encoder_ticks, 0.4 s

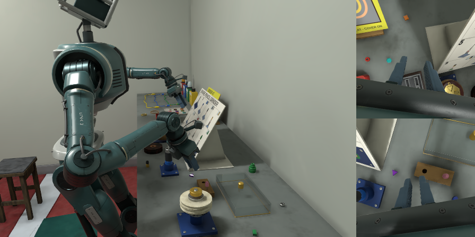R joints 6 51 -24 127 -136 74 11, 398 -222 884, 40 25 -88, 53 -85 1, 17. L joints -25 75 19 116 -105 61 -1, 420 408 956, 46 -18 -87, -35 -94 1, 36. Torso joints 441. Base. Camera 294 -1113 1320, 6 96 -28, 100 -7 -3
2117,2631,1778,3497,506,2895,2177,17,1769,2898,2265,3366,859,2741,2042,36,441,0,0,2048

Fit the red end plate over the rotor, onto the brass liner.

2118,2631,1777,3497,506,2896,2177,17,1771,2852,2253,3198,850,2697,1973,36,441,0,0,2048
